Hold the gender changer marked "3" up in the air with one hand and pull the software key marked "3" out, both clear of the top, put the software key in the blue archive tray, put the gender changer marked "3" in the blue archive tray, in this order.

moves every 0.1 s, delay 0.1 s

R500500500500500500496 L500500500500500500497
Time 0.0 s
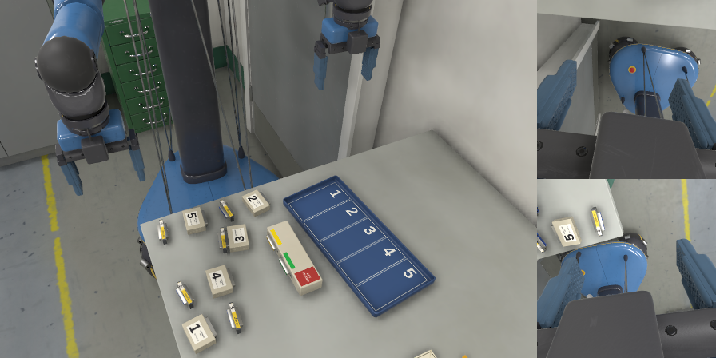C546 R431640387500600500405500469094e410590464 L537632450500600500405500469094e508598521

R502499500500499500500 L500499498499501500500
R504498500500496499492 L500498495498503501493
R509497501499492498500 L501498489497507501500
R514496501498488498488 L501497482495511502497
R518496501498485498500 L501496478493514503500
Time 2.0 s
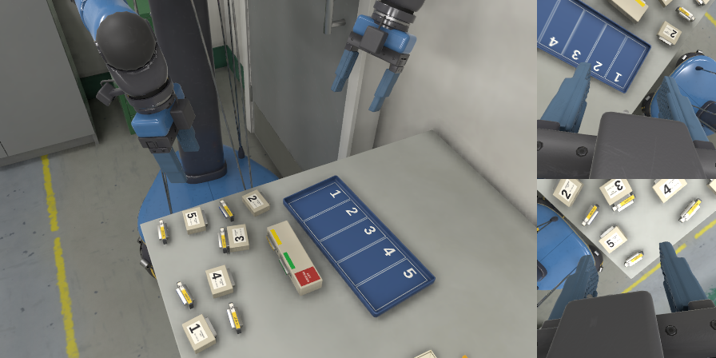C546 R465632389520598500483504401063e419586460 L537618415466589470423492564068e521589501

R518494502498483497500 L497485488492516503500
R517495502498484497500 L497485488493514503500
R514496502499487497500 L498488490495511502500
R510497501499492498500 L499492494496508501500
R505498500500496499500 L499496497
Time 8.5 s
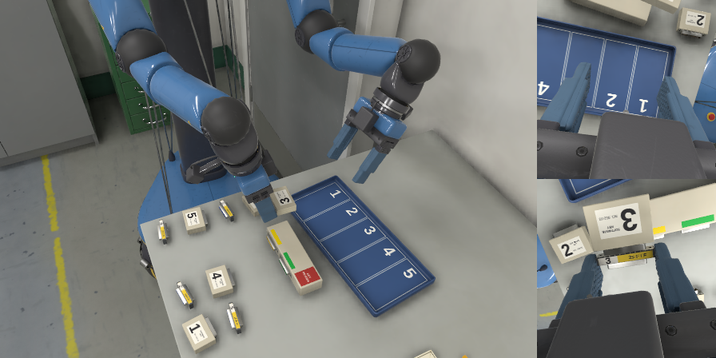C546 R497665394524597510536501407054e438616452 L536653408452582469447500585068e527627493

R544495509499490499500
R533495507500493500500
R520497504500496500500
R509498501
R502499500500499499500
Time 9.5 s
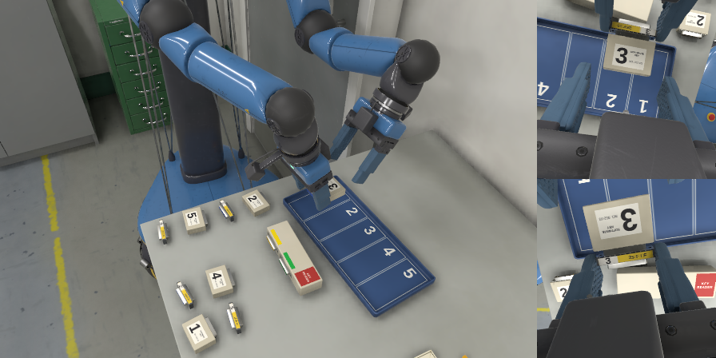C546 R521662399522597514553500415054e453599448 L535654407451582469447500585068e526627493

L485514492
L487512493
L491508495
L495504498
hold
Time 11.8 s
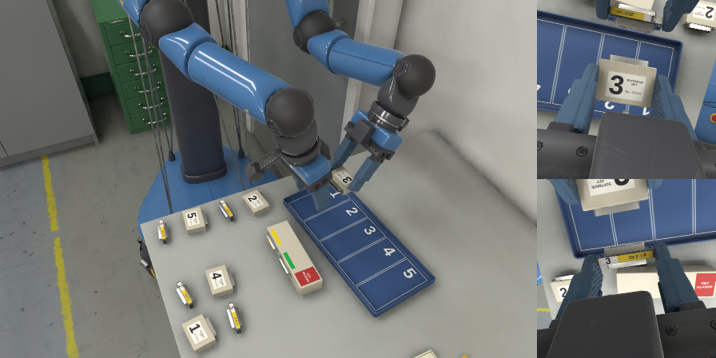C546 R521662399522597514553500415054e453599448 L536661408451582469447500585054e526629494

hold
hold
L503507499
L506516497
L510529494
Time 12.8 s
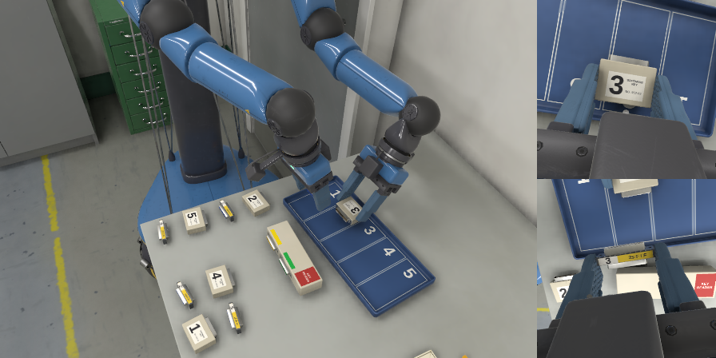C546 R521662399522597514553500415054e453599448 L542682406451582470448500585054e530625491

L500505500
hold
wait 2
L500500500500500500512
hold
hold
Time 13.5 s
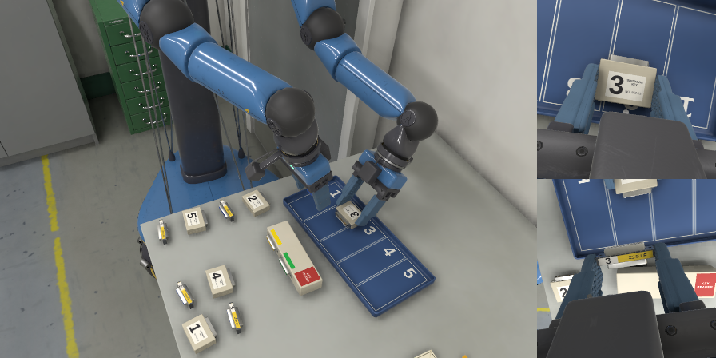C546 R521662399522597514553500415054e453599448 L542685406451582470447500585054e530625491

hold
hold
hold
L499499501
hold
hold
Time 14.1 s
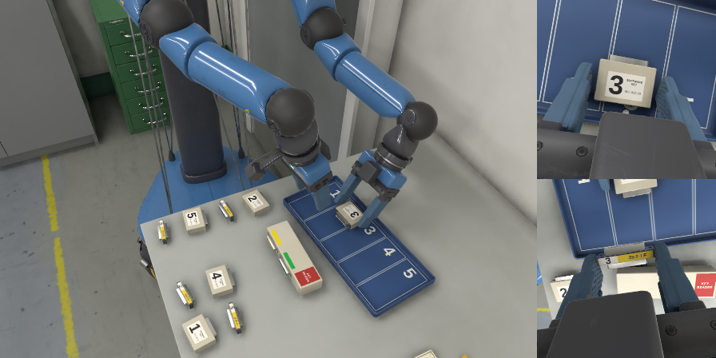C546 R521662399522597514553500415054e453599448 L542685406451582470447500585066e530625491

hold
R501503503500502500500 L502494501
R502508506500506500500 L505486503
R503514512500510500500 L510476506
R504520516500514500500 L515468509
R505527519500516500500 L521466514
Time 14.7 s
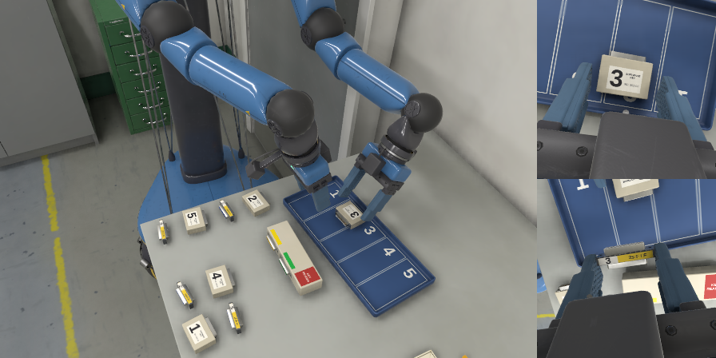C546 R522665401523597513548500412054e452603451 L543680407451582470447500585066e530626492

R505531519500516500500 L526468517
R503532512500511500500 L528471517
R502529505 L526474515
R500522501500501500500 L519480512
R500513500 L511488507
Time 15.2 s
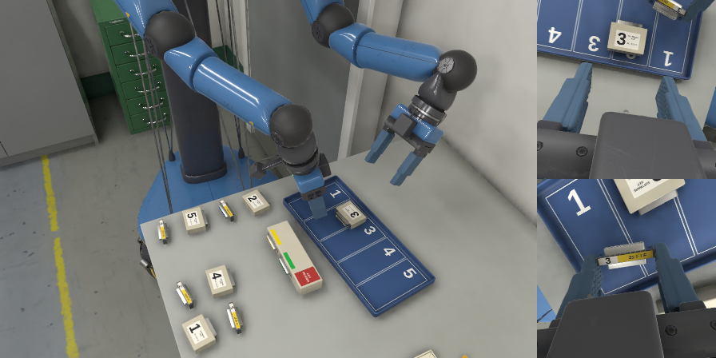C546 R524682409525597507525500403054e451610458 L558661415452582469447501585066e537624495

R500505500 L505494503
L501498501
hold
hold
R499500500500500500512
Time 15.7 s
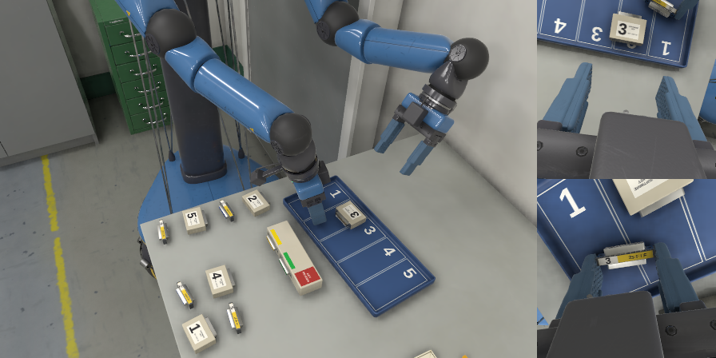C546 R524686409525597507524500403054e452609457 L561658417451582470447500585066e538624495

hold
hold
hold
hold
hold
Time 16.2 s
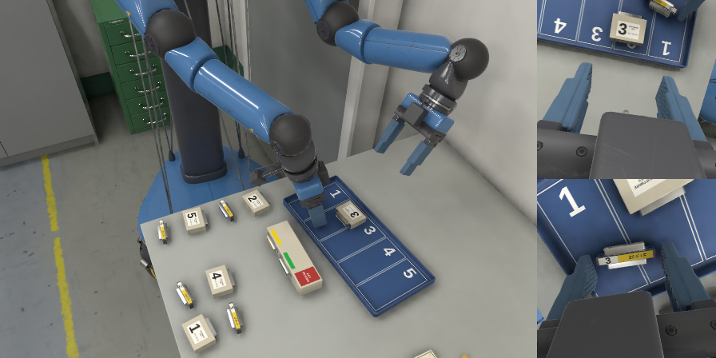C546 R524686409525597507524500403066e452609457 L561658417451582470447500585066e538624495

R501498500
R501493500
R500486500
R499474501
R499463501
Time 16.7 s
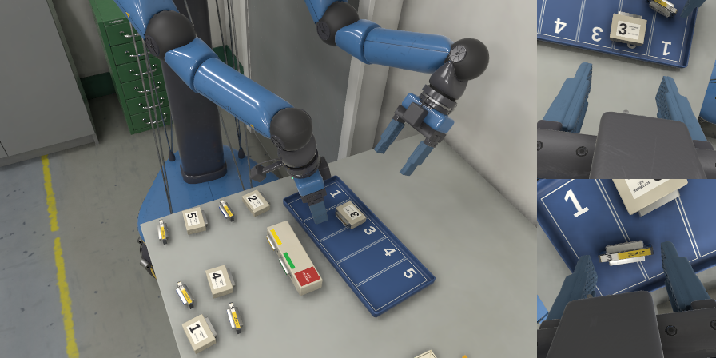C546 R524681409525597507524500403066e451610458 L561658417451582470447500585066e538624495

R500460501
R500461500
R500470500500500500500
R500481500
R500492500
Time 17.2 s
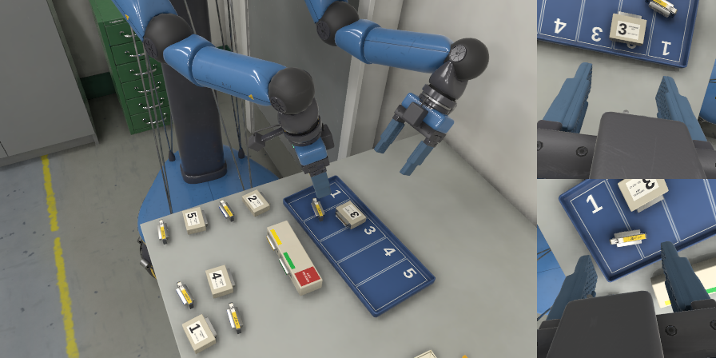C546 R524662409525597506524500403066e450612459 L561658417451582470447500585066e538624495

hold
R500500500
hold
hold
hold
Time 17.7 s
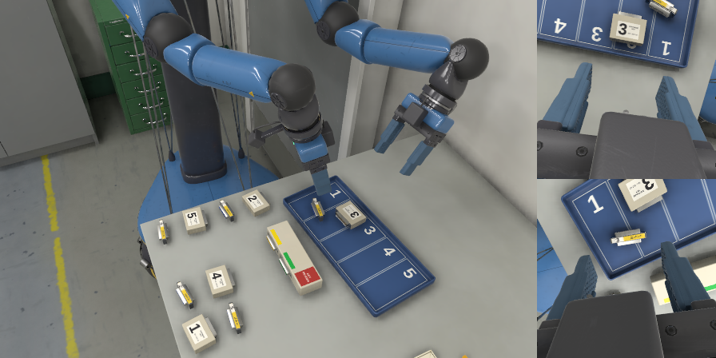C546 R524661409525597506524500403066e450612459 L561658417451582470447500585066e538624495

hold
hold
hold
hold
hold
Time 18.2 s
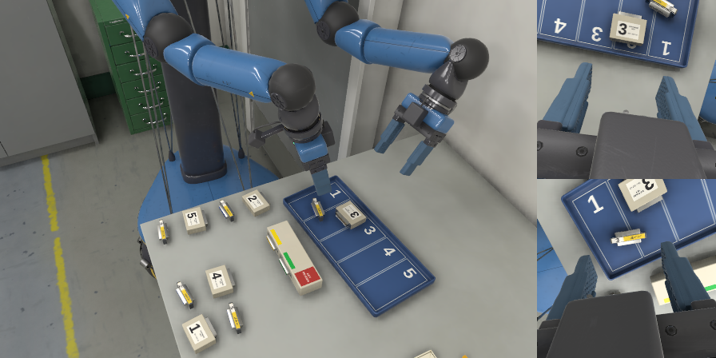C546 R524661409525597506524500403066e450612459 L561658417451582470447500585066e538624495

done
